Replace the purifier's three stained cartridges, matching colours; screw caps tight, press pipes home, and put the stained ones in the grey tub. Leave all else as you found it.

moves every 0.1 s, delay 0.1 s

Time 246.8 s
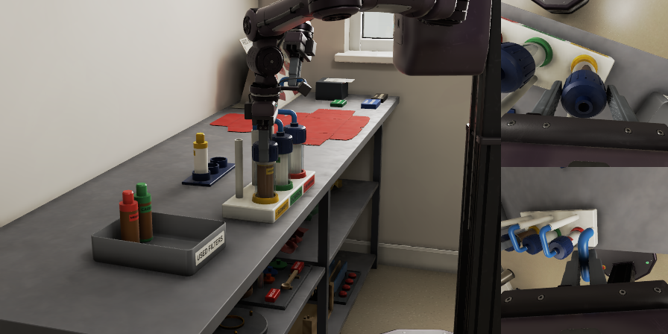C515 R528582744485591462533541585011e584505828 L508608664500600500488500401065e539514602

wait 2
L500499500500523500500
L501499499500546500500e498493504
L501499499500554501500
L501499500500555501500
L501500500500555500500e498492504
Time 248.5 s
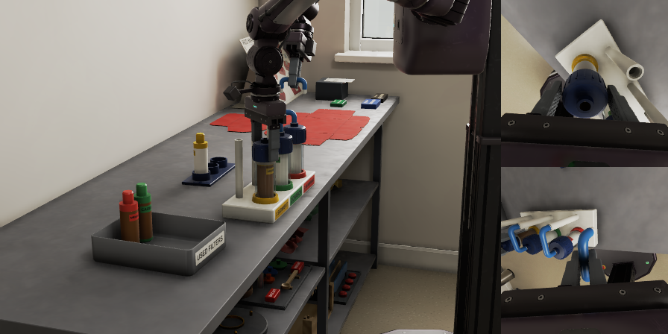C515 R528582744485591462533541585011e584505828 L508608664500600500474500597065e538501607

L501500499500554500500e499500501
L501500500500555500500e499504499
L501500500500555500500
L501499499500555500500e499500502
L501499500500555500500
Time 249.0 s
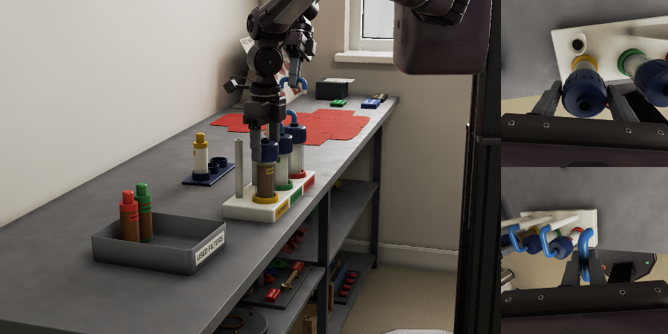C515 R528582744485591462533541585011e584505828 L508608664500600500570500571065e538501607

L501500499500555500500e499500501
L501499499500554500500e499504499
L501499499500554500500
L501500500500555500500e499502500
L501499500500555500500
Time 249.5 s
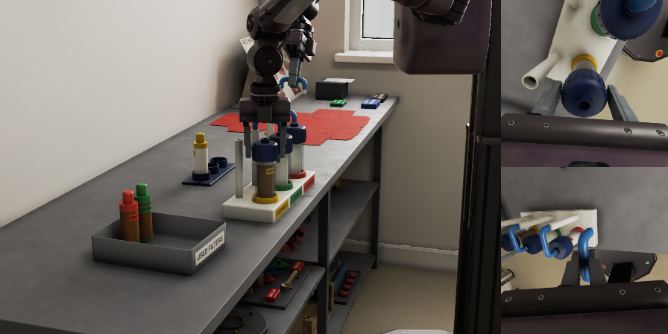C515 R528582744485591462533541585011e584505828 L508608664500600500597500475065e538501607

L501499499500551500500
L501499500500532500500
L501500500500511500500
hold
L501499499500500500484
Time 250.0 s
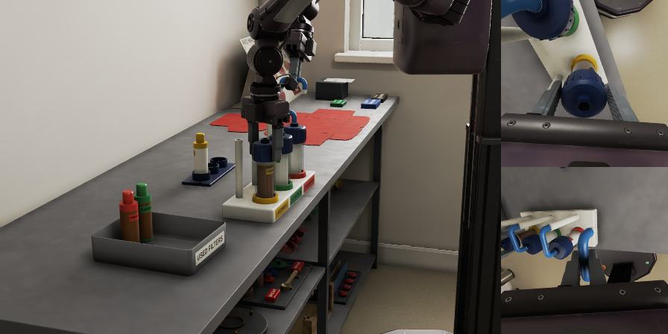C515 R528582744485591462533541585011e584505828 L508608664500600500565500424065e538499608

hold
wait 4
L502500499500500500492
hold
hold
L502498499500492500500
